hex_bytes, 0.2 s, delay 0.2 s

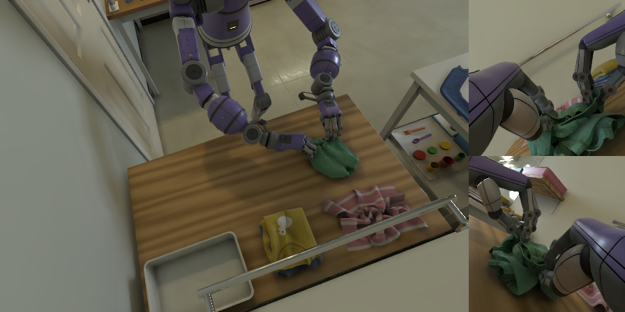R 178 834 481, 63 77 -14, 75 -64 -17, 0, tips 16 47 120, 22 59 126, 4 55 125, -13 51 122. L 252 816 524, 4 65 -76, -4 76 64, 0, tips 12 -45 122, 22 -52 125, 3 -56 126, -13 -49 121. Base. Camera 872, -10 86 50, 99 11 0

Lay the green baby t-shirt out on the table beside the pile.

7E587C71B803791880FFF8008008008008008008008008008008008007DA75D76D7BB81C822FFF800800800800800800800800800800800800800800800
